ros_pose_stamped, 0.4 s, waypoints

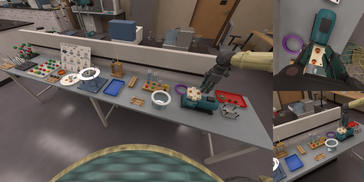R 631 -487 199, 1 0 -100, -95 32 0, 36. Base. Head 0 46. Camera 131 -2 692, 70 0 -72, 0 -100 0
pose: {position: {x: 0.6309, y: -0.4867, z: 0.1989}, orientation: {x: -0.583, y: 0.813, z: 0.000, w: 0.004}}
gripper: {position: 0.0358}
base: {forward: 0.0000, left: 0.0000, turn_left: 0.000}
head: {pan: 0.001, tilt: 0.801}

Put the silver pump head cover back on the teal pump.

pose: {position: {x: 0.5791, y: -0.6448, z: 0.1918}, orientation: {x: -0.583, y: 0.812, z: 0.001, w: -0.001}}
